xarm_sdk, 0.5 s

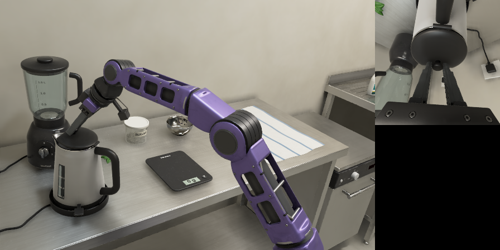R 699 -250 249, 59 -6 -81, 9 100 -1, 23. Camera 233 647 775, 14 -88 -45, -98 -20 9
arm.set_servo_cartesian([698.9, -249.7, 249.3, -179.2, 36.1, 175.3])
arm.set_gripper_position(245)

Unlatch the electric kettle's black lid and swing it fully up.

arm.set_servo_cartesian([694.0, -248.9, 258.2, -179.2, 37.2, 175.3])
arm.set_gripper_position(195)
